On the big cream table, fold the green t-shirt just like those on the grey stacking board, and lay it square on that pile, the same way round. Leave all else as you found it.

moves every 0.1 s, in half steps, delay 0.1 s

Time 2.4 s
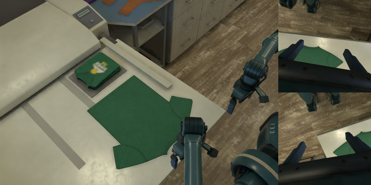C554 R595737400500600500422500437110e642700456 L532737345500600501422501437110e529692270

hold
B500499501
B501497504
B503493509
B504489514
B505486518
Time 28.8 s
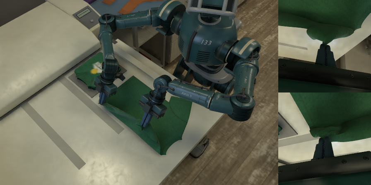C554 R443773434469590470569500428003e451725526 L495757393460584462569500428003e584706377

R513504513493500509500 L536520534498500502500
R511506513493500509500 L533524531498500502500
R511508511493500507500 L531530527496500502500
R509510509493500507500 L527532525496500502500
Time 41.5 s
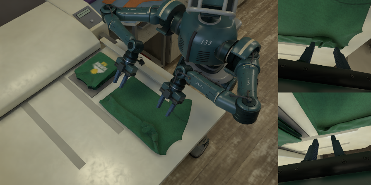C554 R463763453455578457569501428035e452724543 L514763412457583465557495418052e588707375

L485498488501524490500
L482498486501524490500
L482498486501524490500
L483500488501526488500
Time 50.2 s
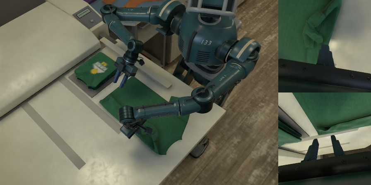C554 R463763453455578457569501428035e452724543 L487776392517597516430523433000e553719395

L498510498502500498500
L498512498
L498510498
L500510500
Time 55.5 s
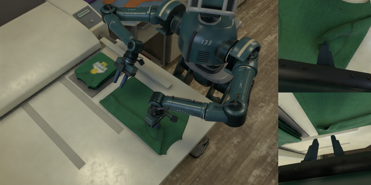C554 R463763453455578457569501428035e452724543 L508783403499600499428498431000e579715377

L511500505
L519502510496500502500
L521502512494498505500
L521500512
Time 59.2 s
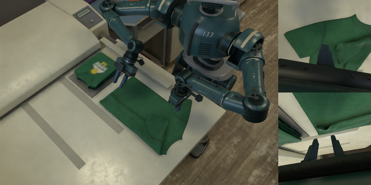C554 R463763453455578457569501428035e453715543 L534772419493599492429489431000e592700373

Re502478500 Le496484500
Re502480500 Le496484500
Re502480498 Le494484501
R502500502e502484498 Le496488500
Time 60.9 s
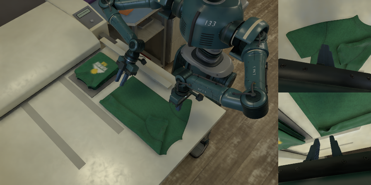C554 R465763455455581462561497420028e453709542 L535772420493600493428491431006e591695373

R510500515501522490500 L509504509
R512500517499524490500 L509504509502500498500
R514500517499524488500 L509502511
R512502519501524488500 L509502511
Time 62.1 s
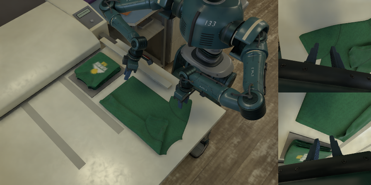C554 R473766468466593487500487401028e454713540 L542775428496600496428494431032e589698373

R510510519499530486500 L511506513
R510510519501530486500 L512506515502502500500
R510512517501530486500 L512504515502502500500
R510512517501530486500 L511504513502500498500
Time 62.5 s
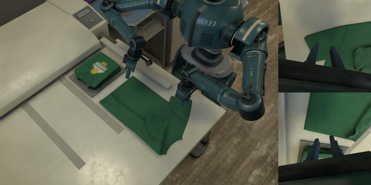C554 R476768472475597494476488404028e455714542 L544776431497600497428496431032e589699374

R510512515499528486500 L511504513
R508514515499528486500 L511504511502500498500
R508514515501526488500 L509502511
R507512513501524488500 L509502511
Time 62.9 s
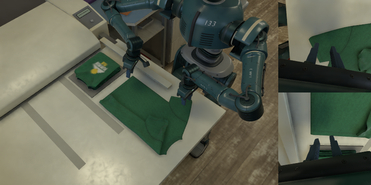C554 R478771475485599499452492412028e456716545 L547777434499600498428498431032e588700374

R505512512499524488500 L509504511502500498500
R505514512499524488500 L509504511
R505514510501522490500 L507504511
R505512510501520492500e499492510 L507502509502500500500
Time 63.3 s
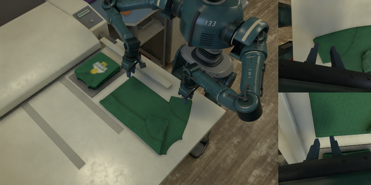C554 R479774478493600500438496421028e457716548 L549777436500600499428499431032e587702374

R505512510499518492500e501494514 L507502507
R503510508499516492500 L507502507
R503508506499514492500 L505502508
R500506504500508496500 L502502504500500498500
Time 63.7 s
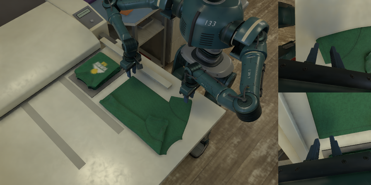C554 R479776479499600500429500430028e457716551 L550778438500600500428500431032e587703374

hold
hold
hold
R502512498 L502512498
R504524496500500498500 L502522498e502506498
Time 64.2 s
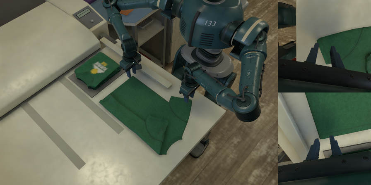C554 R479777479500600500428500431028e457716551 L550778438500600500428500431032e587703375

R504528496 L502526498
R502526496 L500524498500500502500
L502516498
R500504498
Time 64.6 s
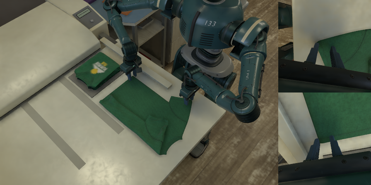C554 R480782478501600500428501431028e458719550 L551784438500600500428500431032e587706375

hold
hold
hold
R500502500 L500502500
R500504500 L500504500
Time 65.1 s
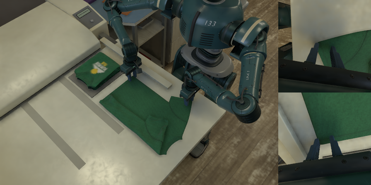C554 R480783478500600500428500431028e458719550 L551784437500600500428500431032e587706375

R500506500 L500504500
R500506502 L500504500
R500506502 L500506500
R500506500 L500506500
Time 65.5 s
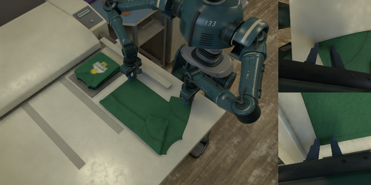C554 R480784478501600500428500431028e458719550 L551785437500600500428500431032e587706375

R500506500 L500504500
R500504500 L500504500
R500504500 L500506500
R500506500 L500506500
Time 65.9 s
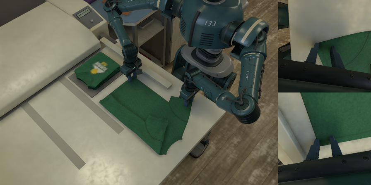C554 R480785478500600500428500431028e458719550 L551786437500600500428500431032e587707375

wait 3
L500504500
R500506500500500500495 L500504500500500500494
R498506498 L498504498
R498504496502500498491 L496506496502500498490
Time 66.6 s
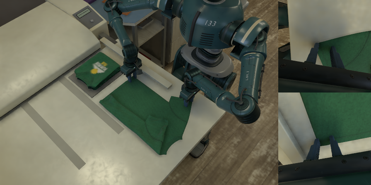C554 R480785478500600499428499431023e458720550 L550786437499600500428499431026e587707375

R498506496 L495504494
R498506498500500500497 L497504494500500500495
R496506498 L495506494
R496506498500500500496 L496504496500500500494
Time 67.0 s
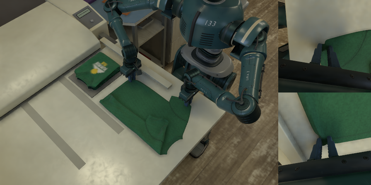C554 R479785477500600499428500431016e458720549 L550786437499600500427500431017e587707375

R496506496 L495504494
R496504496502500498496 L495506494500498498497
R496506496 L495506494
R496506496500500500495 L495504494500500500495
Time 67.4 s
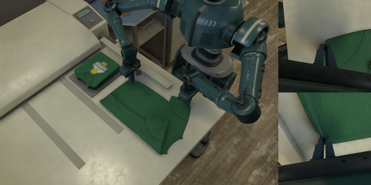C554 R478785477501600500428500431006e458720549 L549786436500600500428500431007e587707375

R496506496 L495504494
hold
R498506498 L498504496
hold
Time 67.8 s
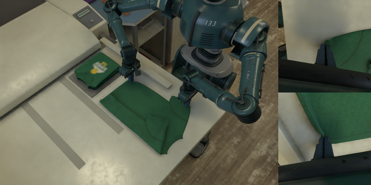C554 R478785476500600499428500431003e458720548 L548786435500600500428500431004e587706375

hold
R498504500 L498506498
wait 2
R500500500504502498500 L498490498500500498500
R500494500506502495500 L498476498502500496500
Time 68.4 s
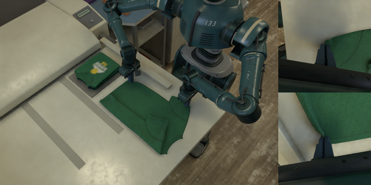C554 R478785476501600500428501431003e458720548 L548785435500600500428500431004e587706375

R498492498506500495500 L496468496504500496500
R498490498506500495500 L495468494504500496500
R498490496507500493500 L493466493506500495500
R496492496507500493500 L491466491506500495500
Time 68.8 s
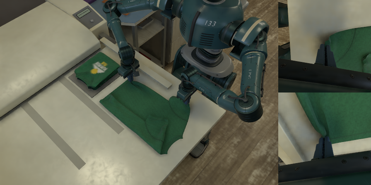C554 R477783476505600505428507431003e457719546 L547778434504600503428505431004e589701374

R496492496507500493500 L485464488506500495500
R496490496507500493500 L482464484505500493500
R493490495507500491500 L480462480505500493500
R491490493509500491500 L475464476506500495500
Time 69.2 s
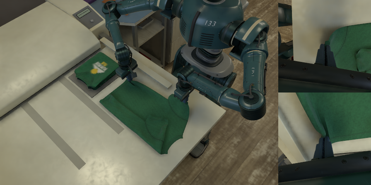C554 R476781475511599511428515432003e456719543 L543770430508599507428511431004e590696373

R491490491509500491500 L471466471506500495500
R491492489509500491500 L469468469507500493500
R489492489509500491500 L462470466507500493500e490480503
R487492489509500491500 L460476462505500493500
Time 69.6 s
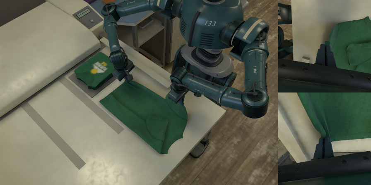C554 R474778473518597518430525433003e456719538 L536763423513598512429518432003e590692373

R487494487509500491500 L460480460505500493500
R487494487509500491500 L458486460507500493500
R487494487509500491500 L457492458507500493500
R487496489509500491500 L457498458506500495500
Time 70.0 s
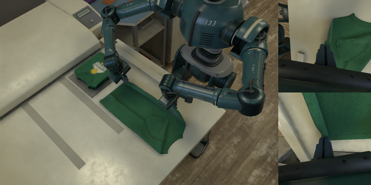C554 R471777470525594524432535435003e455719532 L527759414519597517430525433003e585692375

R489500489509500491500 L460504460506500495500
R489502489509500491500 L462510462505500493500
R489502489509500491500 L462516464505500493500
R489502489509500491500 L464520468506500495500
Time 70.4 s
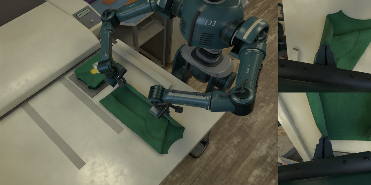C554 R468777467531590531435544438003e456720525 L518761406523595522432532434003e578695377

R491504491509500491500 L471524471506500495500
R493504493507500491500e499496476 L475526474506500495500e466514518
R495506494507500491500e500494478 L478530478505500493500
R494506497507500493500 L480530482504500496500
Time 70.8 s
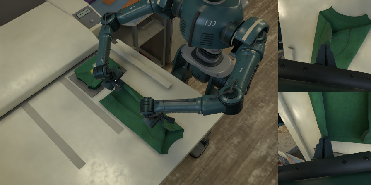C554 R467778465538585536438552441003e456720520 L512767400528592526433538436003e571699381

R496506496507500493500e502494478 L484532486504500496500
R498506496507500493500 L489532489504500496500
R498506496505500493500e502494480 L493530493504500496500
R498508500505500493500 L495530494504500496500
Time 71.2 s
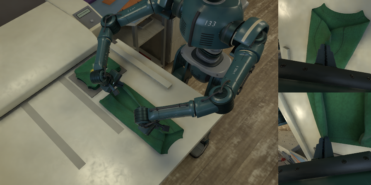C554 R466779465542581540441558444003e457719515 L509774398531590529435543437003e565704385

R500506500506500495500e502494484 L496528496504500498500
R500506500506500495500e503494486 L498524498504500498500
Re501496492 L500514498
hold
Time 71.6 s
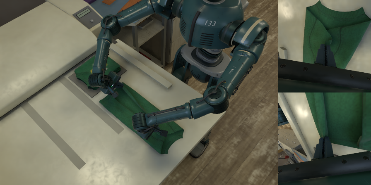C554 R465780465545578543443562446003e457718512 L508779397533589531436545439003e563708387

hold
hold
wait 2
R500500500496500502510 L498500500498500500510
R500498498493500507517 L496500498496500502517
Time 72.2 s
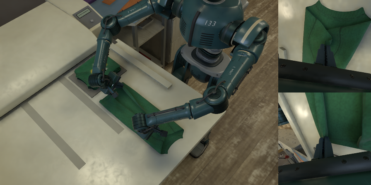C554 R465780464544579543443562446003e457718513 L508779397533589531436545438003e563708387

R498498496489500511500 L496500496495500507500
R495500494485500514500 L495502492493500509500
R493502493484500516500 L491504489489500511500
R489502491482500520500 L485506488486500516500
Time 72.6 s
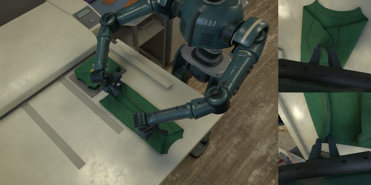C554 R465780464537586535438551440020e455716518 L507779396528592527433538436020e565707386

R489502489480500522500 L480506482482500518500
R489504487478500522500 L480506478482500518500
R485506488476500523500 L477506476482498518500
R485504488478500522500 L475504476482498520500
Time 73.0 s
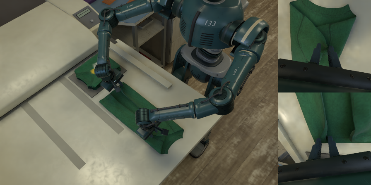C554 R462781461521595521431530434020e454714525 L503780391515598514429520432020e568705383

R486502485480500520500 L473502477484500518500e502486496
R486500485482500518500 L475500474485500514500
R485500488484500516500 L473498475489500509500
R487496487487500513500 L475494476493500507500
